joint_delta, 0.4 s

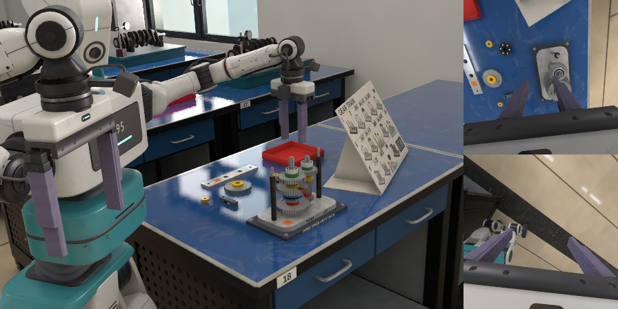R joints -3 121 33 102 -52 108 -152, 333 -384 398, 0 0 -100, 0 -100 0, 128. L joints 83 83 -65 90 -91 108 69, 393 530 222, 0 0 -100, 88 -47 0, 55. Torso joints 362. Base. Camera 769 -944 731, -34 88 -34, 94 34 -6

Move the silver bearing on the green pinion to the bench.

R500500500500501500500500 L486417497455472483531492 B500500500
